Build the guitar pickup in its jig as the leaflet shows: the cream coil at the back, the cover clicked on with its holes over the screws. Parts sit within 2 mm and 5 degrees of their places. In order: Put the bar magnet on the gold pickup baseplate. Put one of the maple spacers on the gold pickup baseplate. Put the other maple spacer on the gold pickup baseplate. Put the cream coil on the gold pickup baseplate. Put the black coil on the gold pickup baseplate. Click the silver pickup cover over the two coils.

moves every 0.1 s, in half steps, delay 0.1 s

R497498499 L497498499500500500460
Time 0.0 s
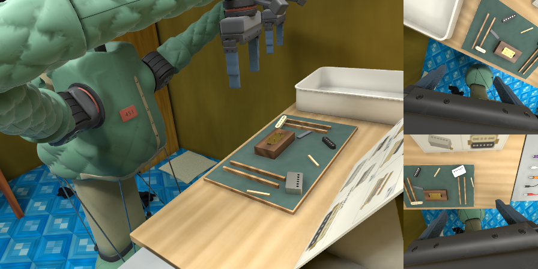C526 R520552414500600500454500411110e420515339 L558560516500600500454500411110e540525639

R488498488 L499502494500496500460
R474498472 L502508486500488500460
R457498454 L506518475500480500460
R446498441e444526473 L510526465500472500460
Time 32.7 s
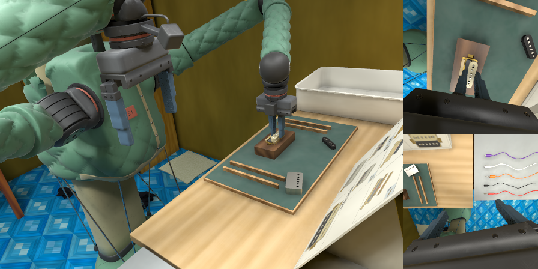C526 R475551363500600500454500411110e365542325 L548617465502600501577499436016e565526584

hold
hold
L499498503500500500510
L499498503500500500507
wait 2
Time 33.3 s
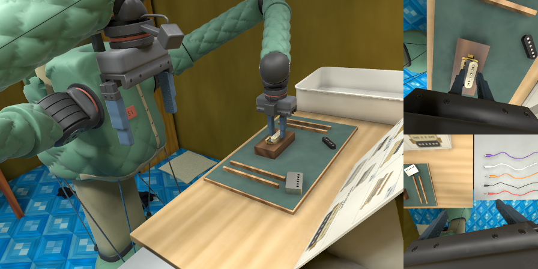C526 R475551363500600500454500411110e365542325 L548617465502600501577499436026e565526584

L501486502
L507466501500504500500
L522456501498512501540
L544464500499524503540e502506504
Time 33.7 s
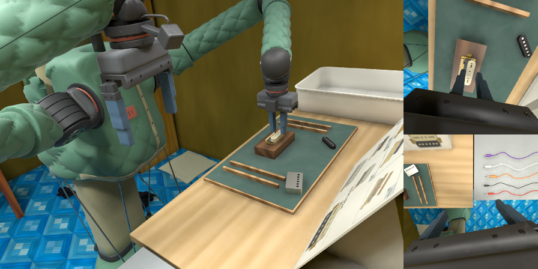C526 R475551363500600500454500411110e365542325 L549612464502600501576499434023e564525585

L561478498501534502540e505512497
L569488497500538500540e509522491
L569496497500538500528e512526492
L571496496500538500500e512526492
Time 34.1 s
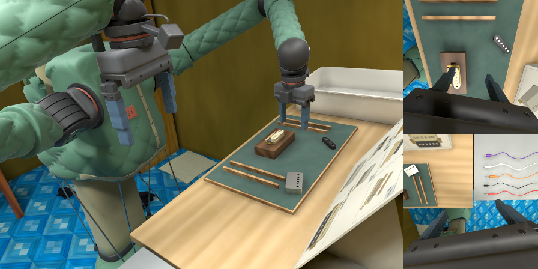C526 R475551363500600500454500411110e365542325 L562609463501600501557500418078e565527587

L566498496498538501500e512526488
L568500495498538501500
L568504495500538500500
L565514497500536500500
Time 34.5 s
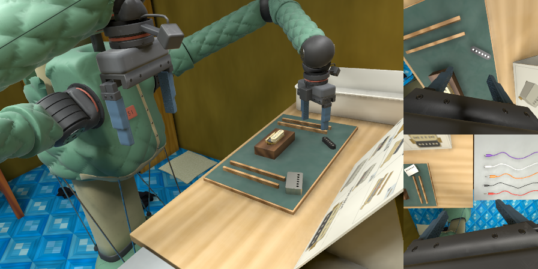C526 R475551363500600500454500411110e365542325 L577609462500600500532500405079e567532586

L552530498500530500500
L533548500499518498500e513532481
L512552501499508498500e510526484
L502544504e509524487
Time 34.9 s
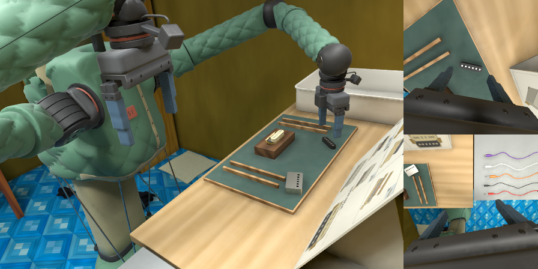C526 R476551363500600500454500411110e365542325 L587617461500600501514501401079e569538584

L499528503e508520488
L499514503e506514489
L499506503e505510487
hold
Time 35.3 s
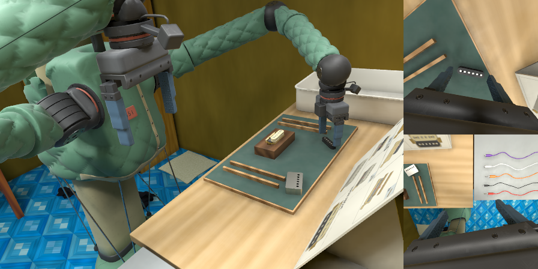C526 R475551363500600500454500411110e365542325 L587623461500600501513501401079e570541583

hold
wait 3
L498506501498498501500
L498514501
L498514501
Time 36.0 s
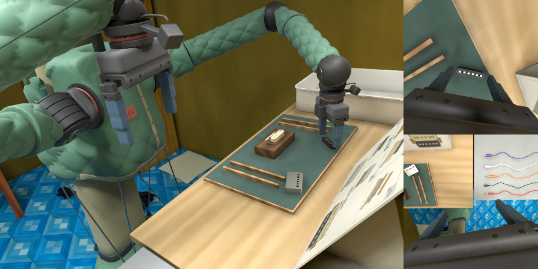C526 R475551363500600500454500411110e365542325 L587624460500600500514500401079e570541583

L498510501
L499504503
L499502503
L499500503500500500460
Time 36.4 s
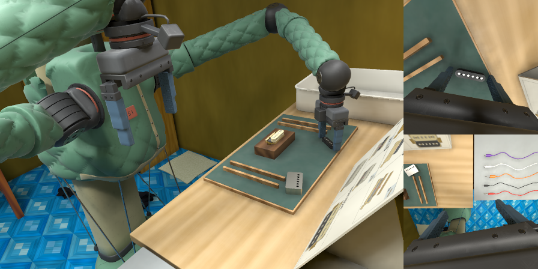C526 R475551363500600500454500411110e365542325 L587627460500600500514500401079e570543583

L499498503500500500460
L499496503500500500460
L499496503500500500460
L499496503500500500490
L499498503500500500490
L499498503497500499490
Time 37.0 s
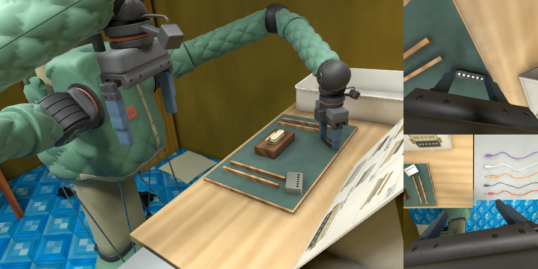C526 R475551363500600500454500411110e365542325 L586627460500600500514500401066e570543583

hold
L499496503500500500500
hold
hold
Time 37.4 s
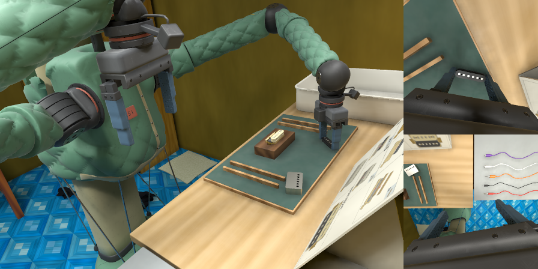C526 R475551363500600500454500411110e365542325 L586627461500600500514500401066e570543583

hold
L499478503
L499456503
L493436503500504500500e494476496
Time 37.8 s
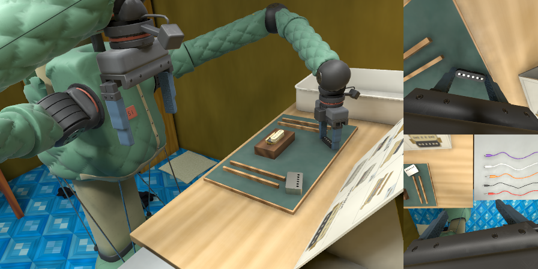C526 R476551363500600500454500411110e365542325 L587624460500600500514500401066e570541584

L482432504500510500500e492472497
L465442505500520500500e494478501
L447462509500528500500
L439478511500534500500
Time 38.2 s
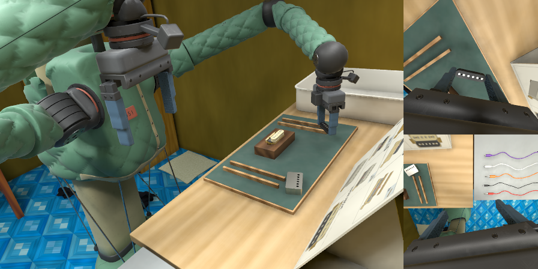C526 R475551363500600500454500411110e365542325 L581612461500600500503500400066e568536586

L437492512500534500500
L437498512501534502500
L437498512501534502500e501502502
L437496512500536500500e499498498
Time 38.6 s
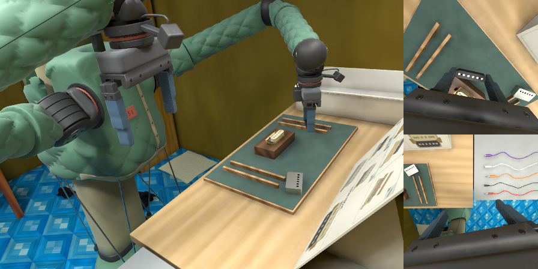C526 R475551363500600500454500411110e365542325 L569610463500600500481500402066e568536588

L437496512500536500500e501502497
L434498511500536500500e503504497
L437498512500534500500e503504492
L439502511501532502500e505506496
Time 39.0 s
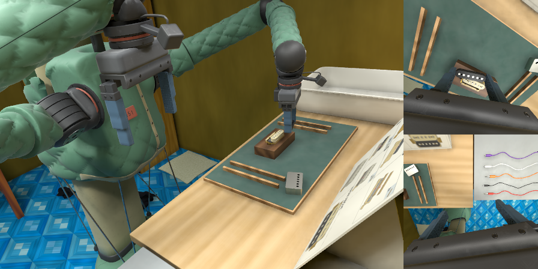C526 R475551363500600500454500411110e365542325 L556610465501600500456500410066e567535590

L447504509501528502500e505508491
L462510509500520500500e505510491
L480514505498512501500e506512493
L491512504
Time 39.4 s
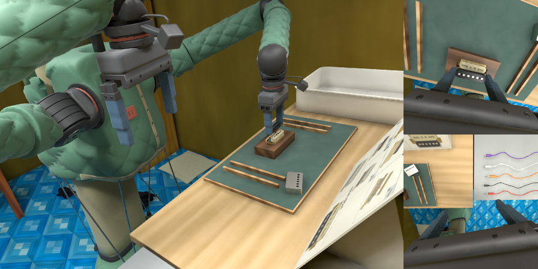C526 R475551363500600500454500411110e365542325 L545612467501600500439501421066e567535589

L495506503500502500500
hold
hold
hold
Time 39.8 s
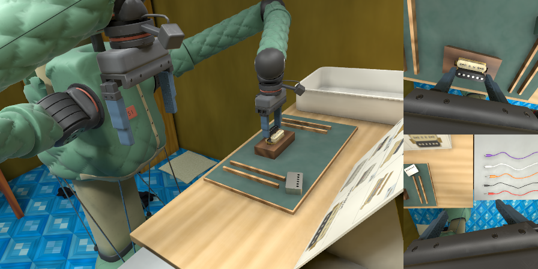C526 R475551363500600500454500411110e365542325 L544614467500600500436500423066e567536589

hold
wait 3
L500502504
L501506506
L500506504
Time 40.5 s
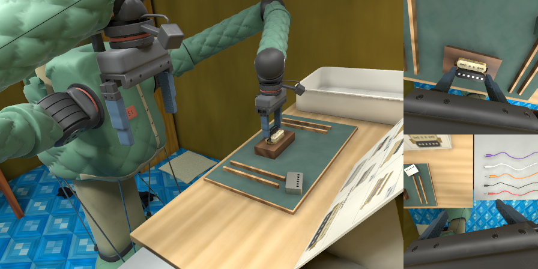C526 R475551363500600500454500411110e365542325 L544615467500600500436500423066e568537589

L501506502
L499506503
L499508503
L499506503
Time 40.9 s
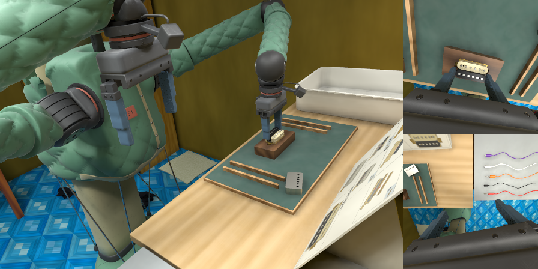C526 R475551363500600500454500411110e365542325 L544616467500600500436500423066e568538589

L499504503
hold
hold
hold
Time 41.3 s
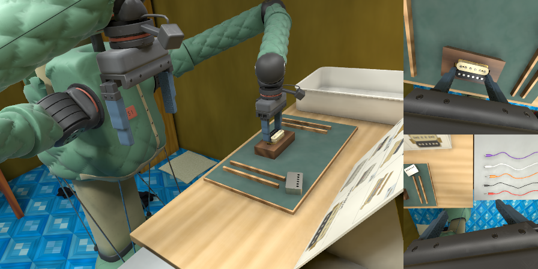C526 R475551363500600500454500411110e365542325 L544617467500600500436500423066e568538589

hold
hold
L499498503500500500510
L499498503500500500507
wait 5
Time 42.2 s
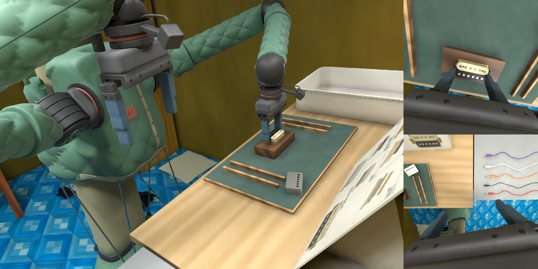C526 R475551363500600500454500411110e365542325 L544617467500600500436500423073e568538589

hold
L500486500
L500468500
L501456482500496500511
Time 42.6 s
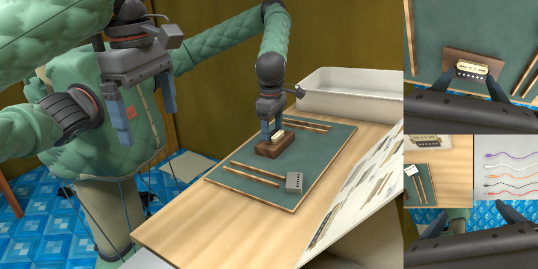C526 R475551363500600500454500411110e365542325 L544616467500600500436500423073e568538589

L501456451500490500500e503474444
L503468421500484500500
L505484405500482500500
L506496398500480500500
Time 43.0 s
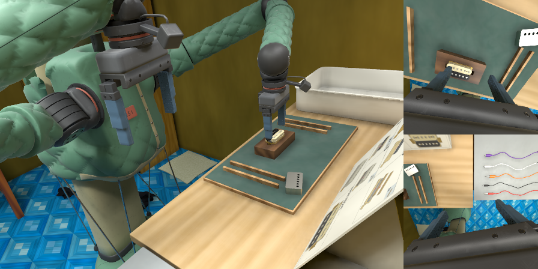C526 R475551363500600500454500411110e365542325 L545608452500600501445501417084e568532574

L505498401500480500500e505498392
L505498401497480499500e498494391
L506496403497480499500
L505502405497482499500
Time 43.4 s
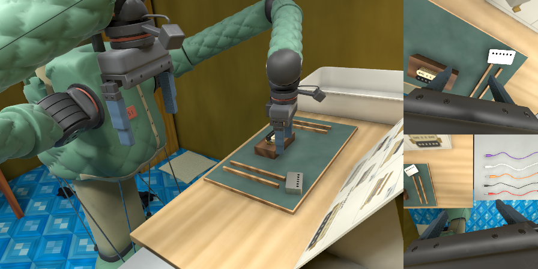C526 R475551363500600500454500411110e365542325 L546609430500600501458501409084e568530552

L506510407499482498500
L506524427500486500500e494520415
L503538454498490501500e499528441
L500544480e503530463
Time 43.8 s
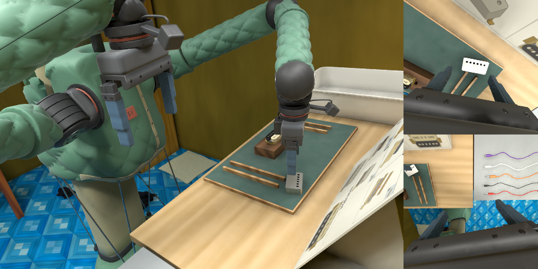C526 R475551363500600500454500411110e365542325 L547613414500600501467501406084e567532538

L500538496
L498526501499500498500
L499512503
L498504501
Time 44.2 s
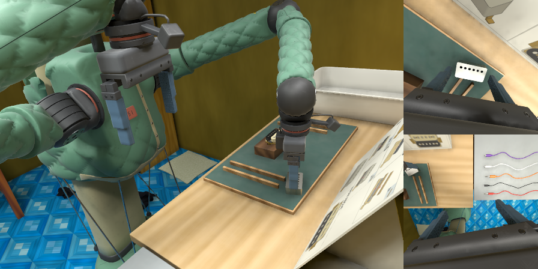C526 R475551363500600500454500411110e365542325 L547621413500600501468501405084e567536534

L499500503
hold
hold
hold
